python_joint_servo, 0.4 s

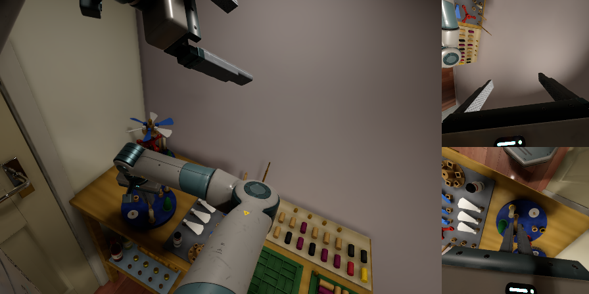R joints 79 -5 -96 101 -116 85 -98, 477 189 916, 22 10 -97, -44 90 -1, 11. L joints 135 18 -76 117 77 -94 46, 518 -39 1504, 87 -20 -44, 46 64 61, 128. Torso joints 763. Base. Camera 164 -259 1610, 66 40 -63, 60 -79 12
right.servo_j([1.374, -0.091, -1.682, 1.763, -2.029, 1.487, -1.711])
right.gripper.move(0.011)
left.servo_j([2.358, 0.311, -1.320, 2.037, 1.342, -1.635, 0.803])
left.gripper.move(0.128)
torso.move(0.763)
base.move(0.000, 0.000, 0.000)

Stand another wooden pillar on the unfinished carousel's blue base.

right.servo_j([1.364, -0.092, -1.694, 1.750, -2.038, 1.475, -1.717])
right.gripper.move(0.000)
left.servo_j([2.356, 0.314, -1.321, 2.034, 1.341, -1.633, 0.799])
